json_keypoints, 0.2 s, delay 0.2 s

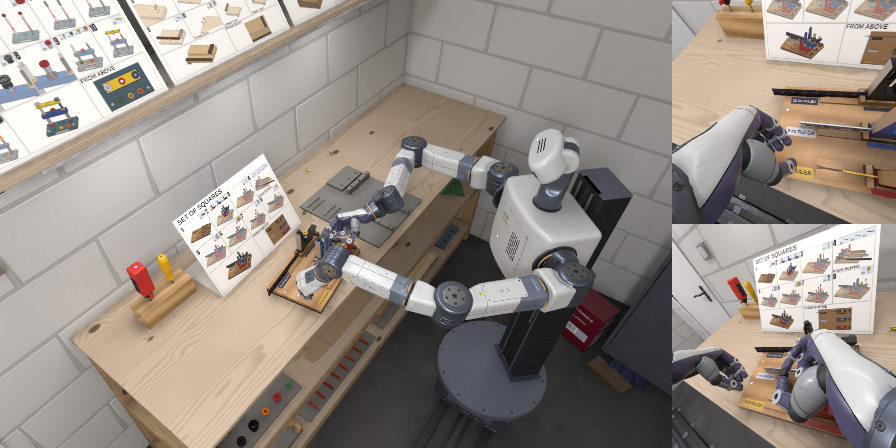R 647 -112 149, 49 68 -55, 81 -58 1, 2, tips 18 34 106, 19 57 108, 7 45 65, -10 42 57, -21 41 52. L 735 -4 89, -26 -33 -91, -97 9 24, 18, tips 15 -31 124, 21 -64 125, 4 -63 125, -12 -64 122, -27 -66 110. Base. Camera 805 922 1253, -10 -71 -70, -99 15 -1
{"right": {"points": [588.1, -193.1, 214.7, 638.0, -105.4, 148.8, 655.7, -118.0, 149.0], "thumb": [17.6, 34.3, 106.1], "index": [18.9, 57.5, 107.5], "middle": [6.6, 44.6, 64.6], "ring": [-9.9, 42.2, 57.0], "little": [-21.4, 41.0, 51.9]}, "left": {"points": [765.6, 36.1, 197.8, 716.2, -1.9, 93.5, 752.9, -5.1, 84.2], "thumb": [14.8, -30.6, 124.2], "index": [20.8, -63.6, 125.4], "middle": [3.6, -63.4, 125.1], "ring": [-12.2, -63.6, 121.9], "little": [-27.2, -65.8, 109.7]}, "base": [0.0, 0.0, 0.000]}

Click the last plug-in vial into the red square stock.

{"right": {"points": [587.8, -192.9, 195.7, 638.4, -105.8, 129.8, 654.7, -117.4, 130.0], "thumb": [18.1, 37.9, 104.7], "index": [19.5, 53.9, 105.6], "middle": [6.6, 44.6, 64.7], "ring": [-9.9, 42.6, 56.0], "little": [-21.2, 41.3, 51.8]}, "left": {"points": [765.6, 36.1, 197.8, 716.0, -1.9, 93.5, 753.1, -5.2, 84.2], "index": [20.8, -64.4, 125.1], "little": [-27.2, -66.0, 109.8]}}
